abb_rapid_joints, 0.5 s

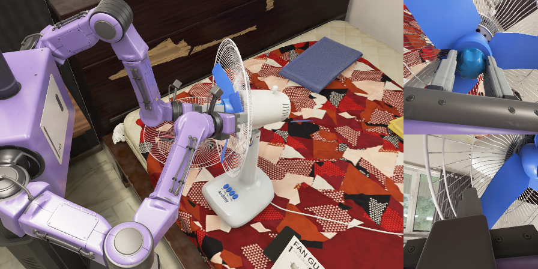R joints 79 36 96 104 22 50 16, 625 8 567, 74 50 -45, -66 65 -37, 0. L joints 126 -18 10 119 -3 90 -167, 573 151 474, 99 5 -16, 14 -76 63, 43. Torso joints 835. Base. Camera 453 -767 1361, 4 68 -73, 99 -13 -6
T_ROB_R: MoveAbsJ [79.2,36.2,96.1,104.5,22.0,50.2,16.1], vmax, fine, tool0;
T_ROB_R: g_MoveTo 0.0;
T_ROB_L: MoveAbsJ [126.0,-17.6,10.5,119.0,-3.2,90.1,-167.4], vmax, fine, tool0;
T_ROB_L: g_MoveTo 42.7;
Set_torso [834.5];
Set_base [0.0,0.0,0.0];

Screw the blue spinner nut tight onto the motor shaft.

T_ROB_R: MoveAbsJ [79.2,36.2,96.1,104.4,22.1,50.2,16.0], vmax, fine, tool0;
T_ROB_R: g_MoveTo 1.0;
T_ROB_L: MoveAbsJ [126.1,-18.6,10.1,118.8,-2.7,89.8,-169.0], vmax, fine, tool0;
T_ROB_L: g_MoveTo 40.6;
